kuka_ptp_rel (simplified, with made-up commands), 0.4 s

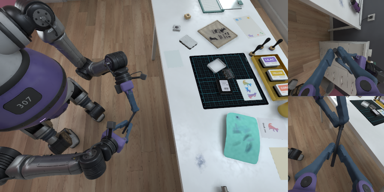R joints 54 -12 -45 52 -105 70 -59, 522 205 100, -14 80 -59, 99 16 -3, 7. L joints 8 5 15 126 -147 88 67, 503 278 132, 73 -34 -59, 55 -22 81, 10. Torso joints 179. Camera 669 141 706, -27 33 -91, 76 65 0

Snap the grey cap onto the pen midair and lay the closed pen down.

R: PTP_REL {A1 -0.19, A2 0.46, A3 0.01, A4 0.40, A5 0.11, A6 0.24, A7 -0.18}
R: GRIP(0.0)
L: PTP_REL {A1 0.02, A2 -0.02, A3 -0.04, A4 0.02, A5 -0.05, A6 0.02, A7 0.02}
L: GRIP(0.3)
